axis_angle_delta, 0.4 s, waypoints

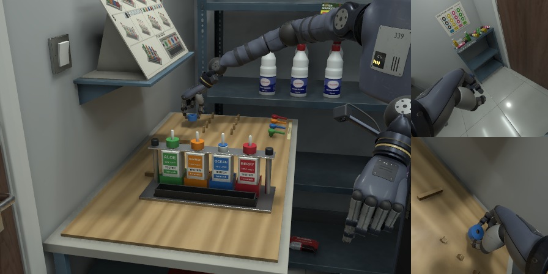R 448 -707 62, 0 -1 -100, 96 -27 0, 20, tips 15 21 125, 15 68 126, 7 44 65, -10 41 58, -21 41 53. L 499 410 203, 24 -5 -97, -69 -71 -14, 0, tips 15 -37 124, 17 -57 126, 6 -44 74, -10 -40 66, -21 -39 60. Base. Camera 914 931 610, -28 -89 -35, -95 31 -1

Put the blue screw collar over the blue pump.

right position: 0.9 7.9 2.7; rotation: 0.03 0.02 1.00 17.2; gripper: 0.5; thumb: 0.1 1.5 -0.3; index: 0.2 -1.5 -0.4; middle: 0.0 0.0 -0.1; ring: -0.1 0.1 -0.2; little: 0.0 0.1 -0.2
left position: 0.1 0.0 0.0; rotation: 0.68 0.54 -0.50 0.7; gripper: 0.0; thumb: 0.0 0.0 0.0; index: 0.0 -0.1 0.0; middle: 0.0 0.0 0.0; little: 0.1 0.0 0.0
base: 0.0 0.0 0.0
